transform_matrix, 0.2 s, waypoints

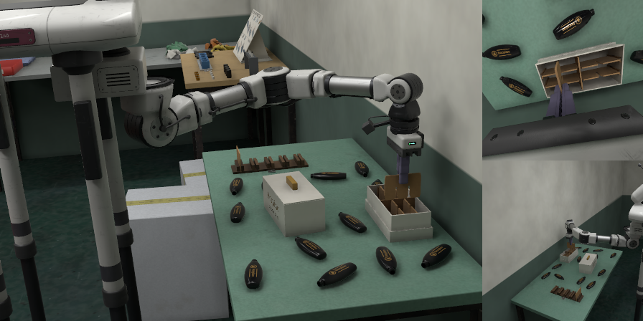R 836 -107 141, 0 0 -100, 1 100 0, 2. Base. Camera 305 -1492 708, 9 94 -33, 99 -12 -6
matrix: -1.000 0.009 -0.002 0.836 0.009 1.000 0.001 -0.107 0.002 0.001 -1.000 0.141; gripper: 0.002
base: 0.000 0.000 0.000

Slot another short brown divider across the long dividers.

matrix: -1.000 0.021 0.002 0.840 0.021 1.000 0.001 -0.111 -0.002 0.001 -1.000 0.130; gripper: 0.000
base: 0.000 0.001 0.000
